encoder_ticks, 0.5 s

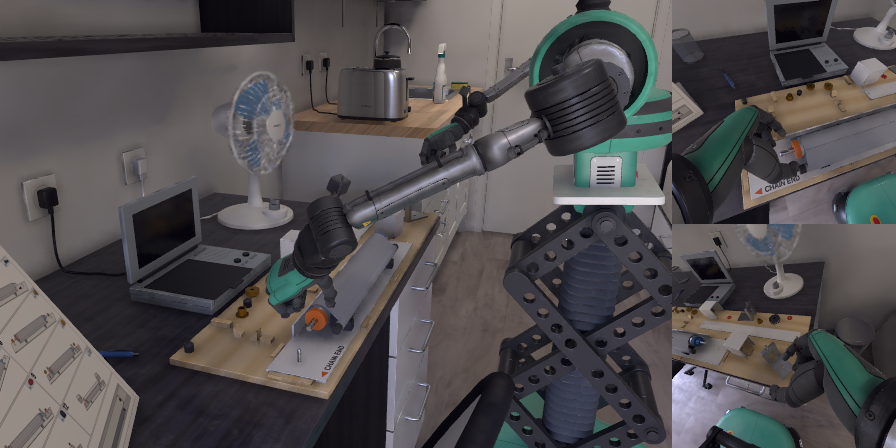R joints 24 104 -52 127 133 -16 4, 363 -249 152, -14 69 -71, 98 1 -18, 28, tips 15 17 124, 16 77 126, 6 44 74, -10 41 66, -21 39 60. L joints 28 88 -50 72 144 -50 -31, 416 519 99, -13 -54 -83, -99 -2 17, 29, tips 15 -16 124, 15 -77 125, 6 -43 74, -10 -40 66, -22 -39 59. Torso joints 268. Base. Camera 98 1270 511, 33 -89 -33, -94 -34 0
2318,3231,1460,3493,3565,1868,2089,28,15,17,124,16,77,126,6,44,74,-10,41,66,-21,39,60,2365,3054,1477,2868,3686,1475,1699,29,15,-16,124,15,-77,125,6,-43,74,-10,-40,66,-22,-39,59,268,0,0,2048

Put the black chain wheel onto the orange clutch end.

2318,3231,1459,3493,3565,1868,2088,28,15,17,124,16,77,126,6,44,74,-10,41,66,-21,39,60,2368,3060,1480,2874,3682,1472,1708,31,15,-14,124,15,-79,125,7,-43,74,-10,-40,66,-21,-39,59,268,0,0,2048
